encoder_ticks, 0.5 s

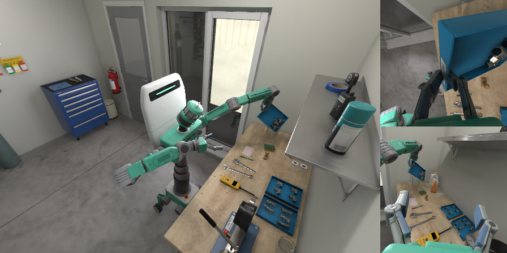R joints 157 60 64 128 103 15 28, 403 -124 1356, 56 83 -7, 83 -55 6, 116. L joints 136 6 -66 48 22 -101 40, 467 626 1245, -21 19 -96, 98 7 -20, 4. Torso joints 263. Base. Camera 743 -861 2036, -48 66 -58, 81 59 0
3835,2730,2781,3503,3217,2218,2372,116,3590,2112,1302,2597,2299,897,2509,4,263,0,0,2048

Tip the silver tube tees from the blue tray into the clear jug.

3835,2731,2781,3504,3217,2218,2371,116,3630,2162,1272,2673,2284,1160,2381,0,263,0,0,2048
